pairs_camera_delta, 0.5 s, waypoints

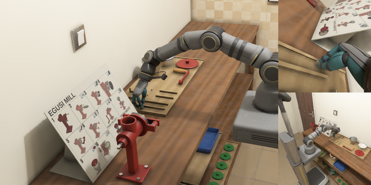R 8 58 1744, 7 88 47, -70 38 -60, 1, tips 12 32 105, 18 43 106, 3 47 105. Base. Camera 909, -8 -88 -47

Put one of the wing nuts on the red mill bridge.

position x=-18 y=-7 z=+15 grip=-1 thumb thumb_x=+1 thumb_y=+12 thumb_z=-4 index index_x=-1 index_y=-3 index_z=-2 middle middle_x=+0 middle_y=-1 middle_z=-2 | base forward=+0 left=+0 turn_left=+0.0
